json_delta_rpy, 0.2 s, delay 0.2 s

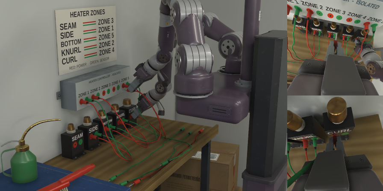R 564 -233 70, 69 3 -72, 4 -100 0, 13. L 460 -54 257, 69 3 -72, 4 -100 0, 11. Base. Camera -485 1351 680, 52 -82 -26, -85 -53 -1

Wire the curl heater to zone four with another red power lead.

{"right": {"position": {"x": -1.7, "y": -0.1, "z": -0.6}, "grip": 0.00}, "left": {"grip": 0.00}}
